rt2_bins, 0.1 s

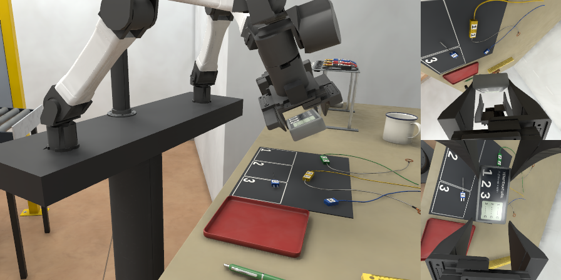R 560 -142 168, 28 40 -87, 82 38 44, 75. L 528 -44 142, 60 -58 -55, 80 41 44, 66. Camera 747 -813 343, -48 82 -32, 86 51 2

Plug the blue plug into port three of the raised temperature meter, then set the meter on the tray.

0 130 130 124 128 128 128 0 128 128 128 128 128 128 48
